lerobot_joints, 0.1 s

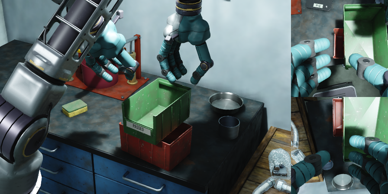R joints 5 32 -3 85 -20 61 -77, 739 -357 1201, 2 1 -100, 20 98 1, 40, tips 0 -35 232, 37 33 234, 0 32 234, -37 33 235. L joints -71 38 -40 118 -22 17 134, 636 -154 1221, 50 -9 -86, -20 -98 -1, 39, tips 0 35 232, 37 -32 235, 0 -32 234, -37 -33 234. Torso joints 230. Camera -675 -873 1985, 78 37 -50, 42 -91 -1
{"right_j1.pos": 5.1, "right_j2.pos": 31.8, "right_j3.pos": -3.2, "right_j4.pos": 84.9, "right_j5.pos": -20.1, "right_j6.pos": 60.8, "right_j7.pos": -77.2, "right_grip.pos": 20, "right_thumb_x.pos": 0.0, "right_thumb_y.pos": -35.5, "right_thumb_z.pos": 231.7, "right_index_x.pos": 36.8, "right_index_y.pos": 32.8, "right_index_z.pos": 234.2, "right_middle_x.pos": 0.0, "right_middle_y.pos": 32.5, "right_middle_z.pos": 234.4, "right_ring_x.pos": -36.8, "right_ring_y.pos": 32.7, "right_ring_z.pos": 234.6, "left_j1.pos": -71.2, "left_j2.pos": 37.8, "left_j3.pos": -39.8, "left_j4.pos": 117.7, "left_j5.pos": -21.8, "left_j6.pos": 16.6, "left_j7.pos": 133.9, "left_grip.pos": 20, "left_thumb_x.pos": 0.0, "left_thumb_y.pos": 35.3, "left_thumb_z.pos": 231.7, "left_index_x.pos": 36.8, "left_index_y.pos": -32.4, "left_index_z.pos": 234.8, "left_middle_x.pos": 0.0, "left_middle_y.pos": -32.5, "left_middle_z.pos": 234.1, "left_ring_x.pos": -36.8, "left_ring_y.pos": -32.8, "left_ring_z.pos": 234.2, "t1.pos": 230.3}

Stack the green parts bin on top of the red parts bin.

{"done": true}
